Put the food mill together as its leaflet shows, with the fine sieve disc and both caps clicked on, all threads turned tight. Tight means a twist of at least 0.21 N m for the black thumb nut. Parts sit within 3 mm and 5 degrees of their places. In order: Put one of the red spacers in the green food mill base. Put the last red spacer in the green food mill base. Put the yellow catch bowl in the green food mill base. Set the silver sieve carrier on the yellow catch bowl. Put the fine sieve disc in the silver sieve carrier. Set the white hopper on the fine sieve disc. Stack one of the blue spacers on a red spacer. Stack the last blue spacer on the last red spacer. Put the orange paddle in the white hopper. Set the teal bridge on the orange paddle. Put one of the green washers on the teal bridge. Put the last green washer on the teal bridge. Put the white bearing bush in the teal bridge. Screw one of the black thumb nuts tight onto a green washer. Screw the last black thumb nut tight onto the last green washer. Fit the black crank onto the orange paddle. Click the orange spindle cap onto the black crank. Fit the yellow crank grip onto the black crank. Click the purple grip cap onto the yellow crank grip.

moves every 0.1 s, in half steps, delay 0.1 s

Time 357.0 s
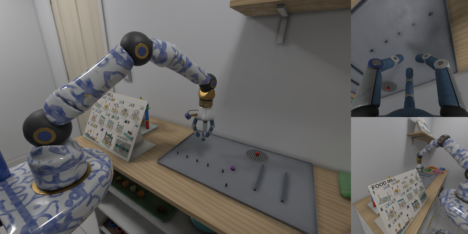C522 R533593425499600500507500600031t500476647i520512647m480512646e472500385

R592538419
R586534425
R576530437
R552520456
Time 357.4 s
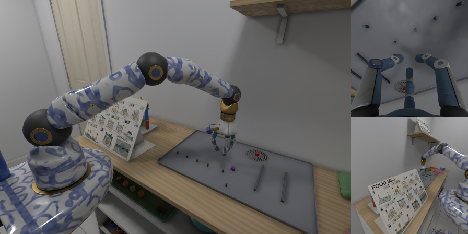C522 R555602405499600500507500600031t500476647i520512647m480512646e484514378

R532512475499500497500
R514504490
R506502496
hold
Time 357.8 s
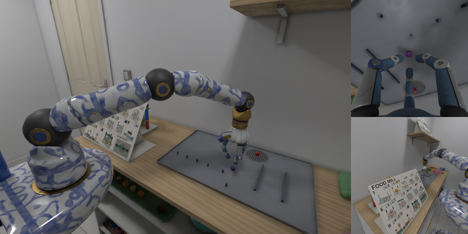C522 R563605399500600499507501600031t500476647i520512647m480512646e488523376

hold
hold
hold
hold
R500510500
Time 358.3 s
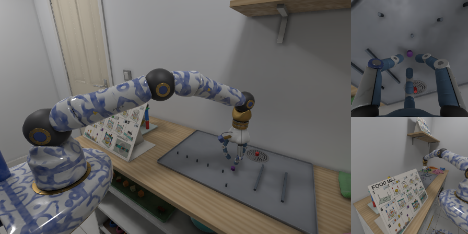C522 R564605398500600499507501600031t500476647i520512647m480512646e488523376

R500522500
R502538501
R499548502t500502500i499499500m502499501
R499540502t500503499i496497498m503498499
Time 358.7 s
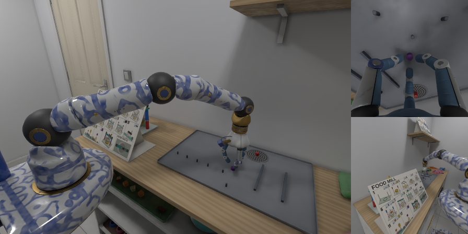C522 R564612398500600499507501600031t500476647i520512647m480512646e489526376

R500528500t500502500i499499500m501499500
R500514500
hold
hold
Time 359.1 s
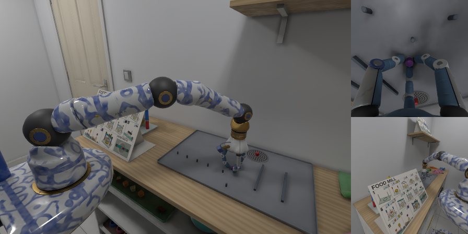C522 R564617399500600499507501600027t500479647i519511647m481510646e490529376

Rt500503500i497499500m502499500
Rt500505500i495497500m504498500
Rt500505500
Rt500505500i495497500m504498500
Rt500505500i496497500m504498500
